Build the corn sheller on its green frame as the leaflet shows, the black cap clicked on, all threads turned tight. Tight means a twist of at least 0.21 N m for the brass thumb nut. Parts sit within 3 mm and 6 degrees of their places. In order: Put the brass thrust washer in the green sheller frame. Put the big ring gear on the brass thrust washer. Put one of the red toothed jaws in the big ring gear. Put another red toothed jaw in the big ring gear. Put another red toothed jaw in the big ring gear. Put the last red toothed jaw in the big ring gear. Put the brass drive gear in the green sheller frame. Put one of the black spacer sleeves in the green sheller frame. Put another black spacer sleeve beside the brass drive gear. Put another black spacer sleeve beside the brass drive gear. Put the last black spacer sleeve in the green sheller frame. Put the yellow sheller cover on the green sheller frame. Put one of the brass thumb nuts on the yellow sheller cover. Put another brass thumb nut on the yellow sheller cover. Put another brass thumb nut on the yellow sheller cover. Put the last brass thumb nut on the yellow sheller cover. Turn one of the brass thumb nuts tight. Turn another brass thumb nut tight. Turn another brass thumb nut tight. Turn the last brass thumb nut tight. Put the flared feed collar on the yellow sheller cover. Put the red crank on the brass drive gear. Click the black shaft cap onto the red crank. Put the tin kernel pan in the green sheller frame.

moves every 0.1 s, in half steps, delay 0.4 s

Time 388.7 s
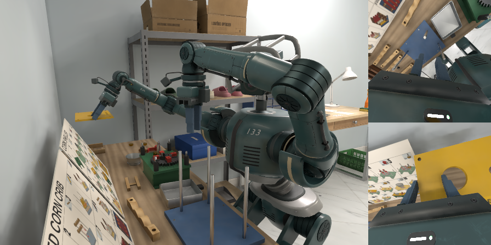C513 R397552507445580475460501591058e481547557 L506546416500600500552500586030e555511363

hold
hold
R502496501505500503500
R501490503e502486501 L500492500e500490500
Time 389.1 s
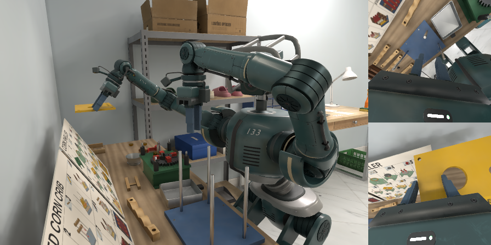C513 R403542497445580474459501591058e479541552 L506546415500600500552500586030e555511363

R502476501e502474501 L500480500e500478500
R502462501e502464501 L503468499e500466500
R502452501e499458497 L503458499e500460500
R500444500e499452495 L503448499e501456503
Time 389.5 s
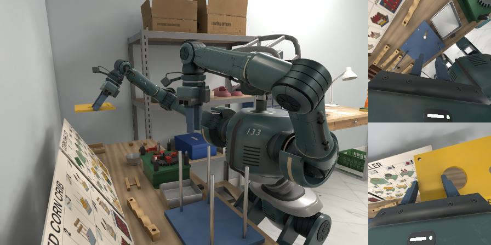C513 R403542497445580474459501591058e479541552 L506546416500600500552500586030e555511363

R501450498505500503500e499454497 L502452501e499458502
R503452499e500456500 L500456500e499458502
R502454501e500458500 L500458500e500458500
R502454501e502458501 L500460500e500458500
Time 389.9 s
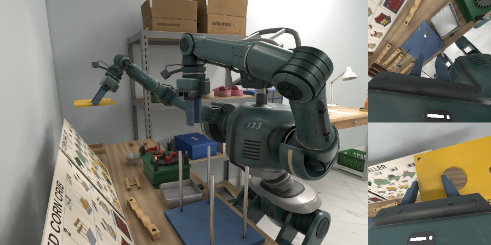C513 R403535497445580475459501591058e479534552 L506540416500600500552500586030e556504363

R502456501e502458501 L503460499e500460500
R502456501e502460501 L501462498e500460500
R502456501e500460500 L501460498e500460500
R502456501e500458500 L502458501e500460500
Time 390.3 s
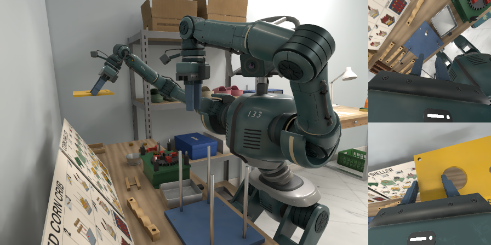C513 R402525497445580475459500591058e478525552 L506529416500600500552500586030e555495363

R503456499e502458501 L502460501e500460500
R503456499e502458501 L500460500e500460500
R502460501e501462503 L501466498e499462497
R502474501e501470505 L503478499e499468495
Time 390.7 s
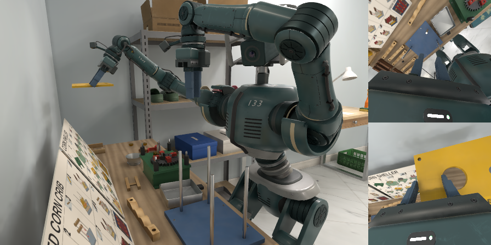C513 R402516497445580475459500591058e478516552 L506520415500600500552500586030e556486363

R500486500e502484504
L501498498
hold
hold
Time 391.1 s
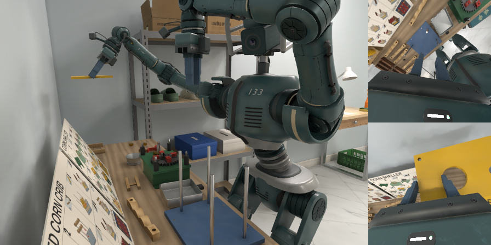C513 R403508497445580475459500591058e479507552 L506512416500600500552500586030e555477363

L502498501
B500500499
B496498490
B490494474
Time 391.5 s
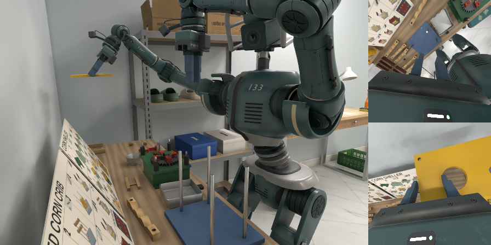C513 R402507497445580475459500591058e479505553 L506511415500600500552500586030e555475362

B483490458
B477487445
B474486438
B474486436
